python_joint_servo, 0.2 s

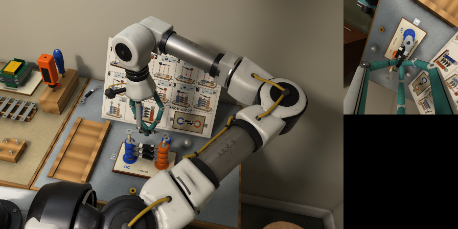R joints 114 48 -97 112 -77 102 -112, 431 -185 168, -6 -16 -98, 100 -8 -5, 5, tips 0 -12 199, 5 5 198, -4 5 198. Torso joints 269. Base. Camera -137 -253 870, 68 0 -74, 10 -99 9
arm.servo_j([1.997, 0.839, -1.686, 1.963, -1.352, 1.781, -1.949])
arm.gripper.move(0.005)
arm.move_thumb(0.000, -0.012, 0.199)
arm.move_index(0.005, 0.005, 0.198)
arm.move_middle(-0.004, 0.005, 0.198)
torso.move(0.269)
base.move(0.000, 0.000, 0.000)

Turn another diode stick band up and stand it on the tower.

arm.servo_j([1.984, 0.846, -1.690, 1.951, -1.346, 1.776, -1.950])
arm.gripper.move(0.001)
arm.move_thumb(0.000, 0.004, 0.193)
arm.move_index(-0.003, -0.006, 0.193)
arm.move_middle(0.005, -0.009, 0.192)
